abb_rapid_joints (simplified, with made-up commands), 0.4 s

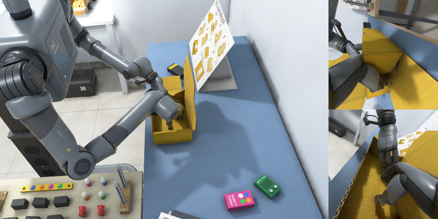R joints 12 19 -39 102 41 -65 -33, 464 -3 19, 1 0 -100, 27 96 0, 50, tips 17 13 124, 27 81 125, 6 80 124, -16 80 121. L joints -8 40 -39 114 33 -25 -69, 476 116 22, 73 -1 -68, 0 100 -1, 11, tips 18 -37 120, 25 -66 123, 6 -64 123, -14 -66 121. Torso joints 761. Base. Camera 458 -790 932, -2 69 -72, 100 -5 -8
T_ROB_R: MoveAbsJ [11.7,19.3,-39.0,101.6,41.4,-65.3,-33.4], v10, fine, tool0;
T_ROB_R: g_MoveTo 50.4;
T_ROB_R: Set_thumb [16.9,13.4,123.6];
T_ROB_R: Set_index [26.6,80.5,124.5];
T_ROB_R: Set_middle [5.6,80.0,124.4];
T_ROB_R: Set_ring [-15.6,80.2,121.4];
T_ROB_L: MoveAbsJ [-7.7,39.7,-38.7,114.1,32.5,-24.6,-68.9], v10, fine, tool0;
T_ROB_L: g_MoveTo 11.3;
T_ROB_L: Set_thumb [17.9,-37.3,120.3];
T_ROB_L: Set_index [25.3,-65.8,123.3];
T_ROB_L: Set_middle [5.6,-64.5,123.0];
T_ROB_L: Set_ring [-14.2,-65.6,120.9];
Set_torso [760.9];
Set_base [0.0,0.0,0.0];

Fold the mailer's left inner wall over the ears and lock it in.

T_ROB_R: MoveAbsJ [11.5,19.3,-38.9,100.9,41.8,-64.5,-34.0], v10, fine, tool0;
T_ROB_R: g_MoveTo 48.1;
T_ROB_R: Set_thumb [17.7,16.0,123.6];
T_ROB_R: Set_index [26.6,80.5,125.5];
T_ROB_R: Set_middle [5.6,80.1,124.3];
T_ROB_R: Set_ring [-15.6,79.8,121.4];
T_ROB_L: MoveAbsJ [-8.5,40.6,-37.9,116.4,32.2,-26.3,-67.7], v30, fine, tool0;
T_ROB_L: g_MoveTo 5.9;
T_ROB_L: Set_thumb [17.8,-41.2,119.8];
T_ROB_L: Set_index [25.0,-63.8,123.2];
T_ROB_L: Set_middle [5.6,-62.4,122.3];
T_ROB_L: Set_ring [-14.2,-64.0,120.9];
